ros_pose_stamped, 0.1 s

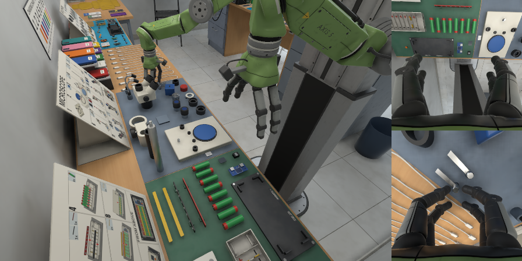R 440 -574 25, 0 0 -100, 71 70 0, 20, tips 18 -18 147, 18 18 146, -18 18 146, -18 -18 147. L 370 119 298, 0 0 -100, 0 -100 0, 126, tips 18 74 147, 18 -74 147, -18 -74 147, -18 74 147. Base. Camera 649 419 614, -30 -65 -70, -91 42 0
right_pose: {position: {x: 0.4398, y: -0.5736, z: 0.0249}, orientation: {x: -0.385, y: -0.923, z: 0.001, w: 0.000}}
right_gripper: {position: 0.0197}
right_thumb: {thumb_x: 0.0185, thumb_y: -0.0180, thumb_z: 0.1470}
right_index: {index_x: 0.0184, index_y: 0.0177, index_z: 0.1463}
right_middle: {middle_x: -0.0184, middle_y: 0.0177, middle_z: 0.1465}
right_ring: {ring_x: -0.0184, ring_y: -0.0181, ring_z: 0.1466}
left_pose: {position: {x: 0.3695, y: 0.1193, z: 0.2984}, orientation: {x: -1.000, y: 0.001, z: 0.000, w: 0.001}}
left_gripper: {position: 0.1261}
left_thumb: {thumb_x: 0.0184, thumb_y: 0.0740, thumb_z: 0.1466}
left_index: {index_x: 0.0184, index_y: -0.0741, index_z: 0.1465}
left_middle: {middle_x: -0.0184, middle_y: -0.0741, middle_z: 0.1465}
left_ring: {ring_x: -0.0184, ring_y: 0.0741, ring_z: 0.1465}
base: {forward: 0.0000, left: 0.0000, turn_left: 0.000}

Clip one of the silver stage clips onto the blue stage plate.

right_pose: {position: {x: 0.4401, y: -0.5739, z: 0.0236}, orientation: {x: -0.385, y: -0.923, z: 0.002, w: -0.001}}
right_gripper: {position: 0.0194}
right_thumb: {thumb_x: 0.0185, thumb_y: -0.0179, thumb_z: 0.1470}
right_index: {index_x: 0.0184, index_y: 0.0181, index_z: 0.1464}
right_middle: {middle_x: -0.0184, middle_y: 0.0184, middle_z: 0.1465}
right_ring: {ring_x: -0.0184, ring_y: -0.0176, ring_z: 0.1473}
left_pose: {position: {x: 0.3693, y: 0.1195, z: 0.2984}, orientation: {x: -1.000, y: 0.001, z: 0.000, w: 0.001}}
